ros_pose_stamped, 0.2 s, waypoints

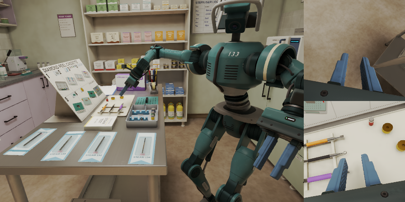R 483 -397 75, 52 -36 -77, -57 -82 0, 27. L 516 436 110, 64 -3 -77, -6 -100 -1, 24. Base. Camera 875 575 367, -50 -81 -32, -85 53 -3
right_pose: {position: {x: 0.4835, y: -0.3968, z: 0.0748}, orientation: {x: 0.899, y: -0.281, z: 0.321, w: 0.101}}
right_gripper: {position: 0.0268}
left_pose: {position: {x: 0.5156, y: 0.4360, z: 0.1097}, orientation: {x: 0.940, y: -0.029, z: 0.341, w: 0.005}}
left_gripper: {position: 0.0239}
base: {forward: 0.0000, left: 0.0000, turn_left: 0.000}

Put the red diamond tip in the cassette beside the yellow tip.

right_pose: {position: {x: 0.5016, y: -0.4783, z: 0.0676}, orientation: {x: 0.898, y: -0.275, z: 0.329, w: 0.098}}
left_pose: {position: {x: 0.5160, y: 0.4360, z: 0.1091}, orientation: {x: 0.940, y: -0.031, z: 0.339, w: 0.000}}
base: {forward: 0.0000, left: -0.0001, turn_left: 0.000}
